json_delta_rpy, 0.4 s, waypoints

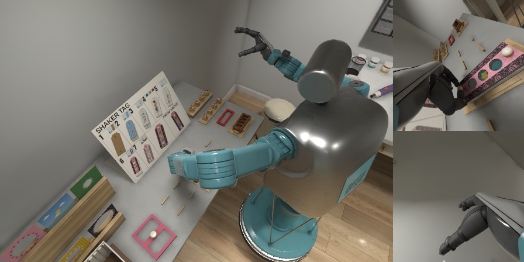R 502 58 423, 52 85 5, 80 -51 33, 96, tips 15 -12 123, 21 106 124, 4 106 125. L 363 434 33, 21 13 -97, -52 85 0, 3, tips 17 -33 107, 18 -58 108, 7 -43 67. Base. Camera -120 711 975, 50 -36 -79, -58 -82 0

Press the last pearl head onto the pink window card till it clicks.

{"right": {"position": {"x": 0.2, "y": -0.1, "z": -0.2}}, "left": {"position": {"x": -0.8, "y": -0.7, "z": -8.2}, "rotation": {"roll": 0.3, "pitch": 0.4, "yaw": 0.0}, "grip": 0.00, "thumb": {"thumb_x": 0.1, "thumb_y": -2.5, "thumb_z": -1.6}, "index": {"index_x": 1.0, "index_y": 3.6, "index_z": -1.4}, "middle": {"middle_x": 0.0, "middle_y": 0.0, "middle_z": 0.1}}, "base": {"forward": -0.1, "left": 0.0, "turn_left": 0.0}}
